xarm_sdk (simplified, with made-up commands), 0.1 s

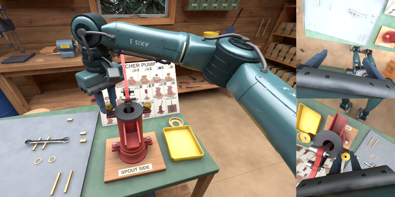R 458 36 254, 0 -1 -100, -62 78 -1, 26. L 346 388 397, 0 0 -100, 0 -100 0, 110. Base. Head -11 34. Camera 116 -18 506, 81 -16 -57, -20 -98 0
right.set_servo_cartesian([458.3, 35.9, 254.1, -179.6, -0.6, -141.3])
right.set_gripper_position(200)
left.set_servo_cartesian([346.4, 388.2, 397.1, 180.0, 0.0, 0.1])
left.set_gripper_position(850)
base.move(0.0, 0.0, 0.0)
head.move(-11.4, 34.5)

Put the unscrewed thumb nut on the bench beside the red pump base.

right.set_servo_cartesian([456.1, 27.9, 290.0, -179.4, -0.4, -145.3])
right.set_gripper_position(166)
left.set_servo_cartesian([346.3, 388.3, 397.2, 180.0, 0.0, 0.1])
base.move(-0.1, -0.1, 0.0)
head.move(-11.4, 34.4)
